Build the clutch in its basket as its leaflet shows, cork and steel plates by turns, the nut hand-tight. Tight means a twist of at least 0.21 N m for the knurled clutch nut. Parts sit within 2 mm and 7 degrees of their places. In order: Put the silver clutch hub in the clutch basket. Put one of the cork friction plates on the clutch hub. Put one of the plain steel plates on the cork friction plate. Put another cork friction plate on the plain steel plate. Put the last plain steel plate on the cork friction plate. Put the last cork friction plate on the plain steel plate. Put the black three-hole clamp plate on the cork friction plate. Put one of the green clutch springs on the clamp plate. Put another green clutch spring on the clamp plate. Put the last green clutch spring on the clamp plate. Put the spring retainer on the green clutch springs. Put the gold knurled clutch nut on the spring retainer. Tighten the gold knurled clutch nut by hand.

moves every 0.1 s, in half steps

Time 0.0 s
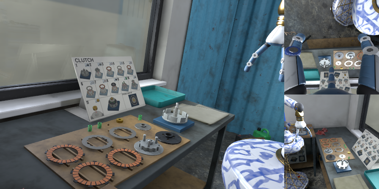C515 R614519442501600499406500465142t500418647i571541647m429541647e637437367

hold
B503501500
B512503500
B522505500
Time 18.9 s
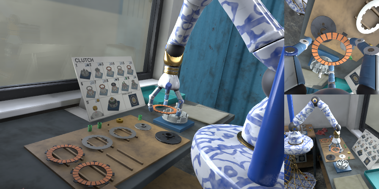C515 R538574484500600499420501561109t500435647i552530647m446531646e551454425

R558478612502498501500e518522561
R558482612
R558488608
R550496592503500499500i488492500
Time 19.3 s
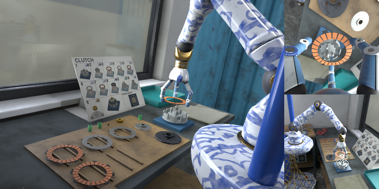C515 R551571508500600499420501560109t500435647i552530647m446531646e555461440

R539504574
R524516546
R511526523
R503518508
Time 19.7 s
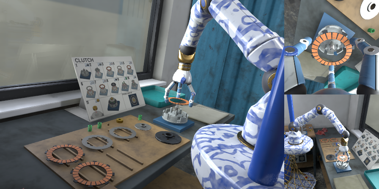C515 R555575517500600499420501560109t500435647i552529647m446531647e558468448

hold
R501500498
Rm512492501
hold
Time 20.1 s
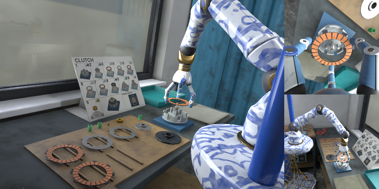C515 R555575517500600500420500560109t500435647i552529647m446531647e558468448

R498508499
R499520497
R499530497
R498534499
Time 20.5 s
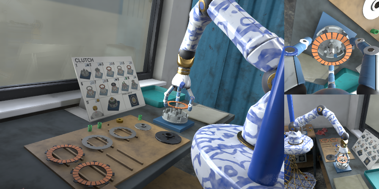C515 R555579517500600500420500560109t500435647i552529647m446530647e557470450

R500536500
R500534500
R500526500
R500516500
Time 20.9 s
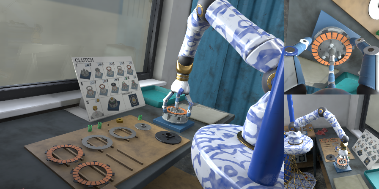C515 R555587517500600500420500560109t500435647i552529647m446530647e557473452

R500508500
hold
hold
R501498498t500507501i491494501m509494501
R500496500t500502500i497498500m503498500
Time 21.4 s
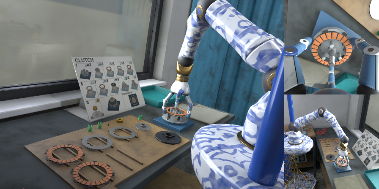C515 R555587517500600500420500560109t500435647i552529647m445530647e557474452

R500494500t500499500i501500500m499500500
Rt500499500i501501500m499501500
Rt500498500i501501500m499501500
R500498500t500498500i502501500m498501500
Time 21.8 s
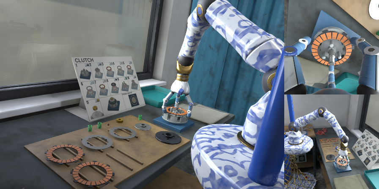C515 R555586517500600500420500560113t500432647i554530647m444531647e557473452

Rt500495500i506504500m495503500
Rt500496500i507505500m495504500
Rt500498500
hold
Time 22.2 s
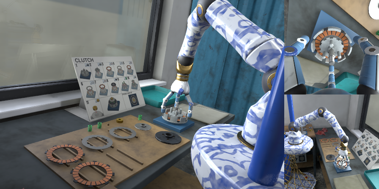C515 R555586517500600500420500560125t500428647i561535647m439535647e557473452

R500492500t500501500
R500474500
R497456496e497478480
R488440487
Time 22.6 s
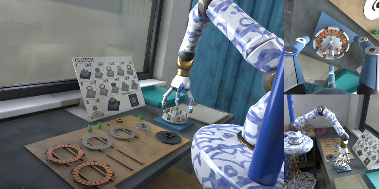C515 R554581517500600500420500560125t500429647i561535647m439535647e557471450

R472438475
R451454459
R434478444
R419496430
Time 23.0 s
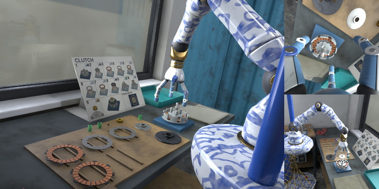C515 R542571506500600501420500560125t500429647i561535647m439535647e553463440

R410510421e457490447
R407520419e454500450
R407526422e458506454
R410530421e459510457
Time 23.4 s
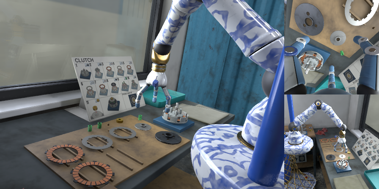C515 R522576489501600501420500560125t500429647i561535647m439535647e544462429

R410530421e459514457
R410532421499500502500e459518457
R415536425
R427546436
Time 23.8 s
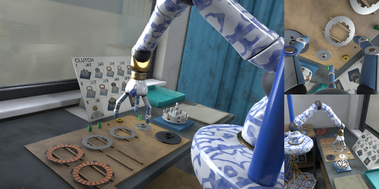C515 R503584472500600500420500560125t500429647i561535647m439535647e535466420

R447552455
R472546477
R489534490
R499516497
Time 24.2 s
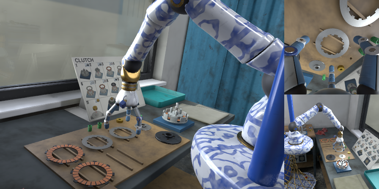C515 R498593467500600500420500560125t500429647i561535647m439535647e529472418

hold
hold
hold
R498512499t500502500i499499500m501499500
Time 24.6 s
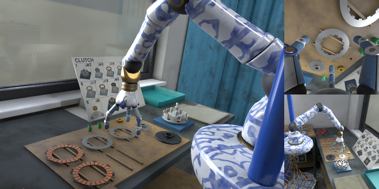C515 R498593467500600500420500560125t500429647i561535647m439535647e529472418

R496524498t500505500i496498500m504498500
R498528499t500505500
R500528500i496498500m504498500
R500520500t500502500i496498500m504498500
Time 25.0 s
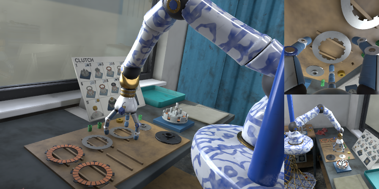C515 R497599467500600500420500560115t500434647i557533647m443533647e528476420

R500510500t500502500i496498500m504498500
Rt500503500i496497500m504498500
Rt500504500i496497500m504497500
R500502500t500504500i495497500m504497500
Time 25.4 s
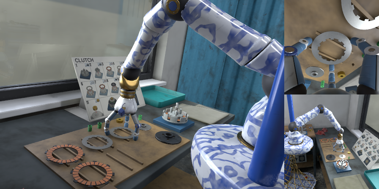C515 R497600467500600500420500560108t500437646i553530646m447530646e528477420

Rt500504500i495497500m505497500
Rt500504500i495497500m505497500
Rt500505500i499500500m501500500
Rt500503501i495498501m504498501
Rt500506501i490495501m509495501
R500500500t500509501i485492500m514492500
R500488500i486492500
